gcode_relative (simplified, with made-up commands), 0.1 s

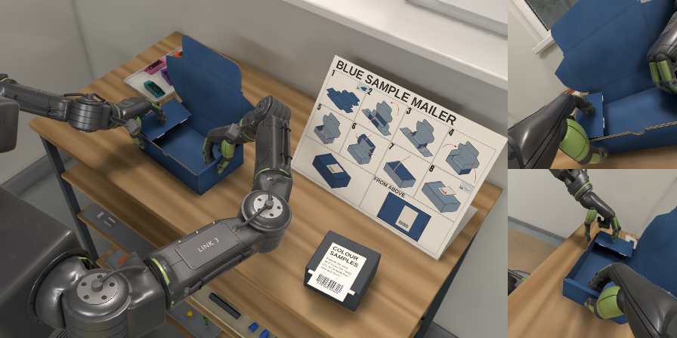R 534 -60 53, -33 6 -94, 16 99 0, 4, tips 15 37 124, 23 56 122, 6 56 121, -10 43 54, -22 41 51. L 530 135 77, 26 -9 -96, -96 -9 -26, 69, tips 15 -5 124, 24 -88 126, 7 -91 126, -10 -40 66, -21 -39 60. Base. Camera -163 -612 999, 57 37 -73, 53 -84 0

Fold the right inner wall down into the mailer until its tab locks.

T1 G91 G1 X0.0 Y0.0 Z0.0 A0.0 B0.1 C0.1 S0.0
T2 G91 G1 X0.0 Y0.0 Z0.0 A0.0 B0.0 C0.0 S65.4
T2 M100 (middle) 0.0 1.5 -0.3
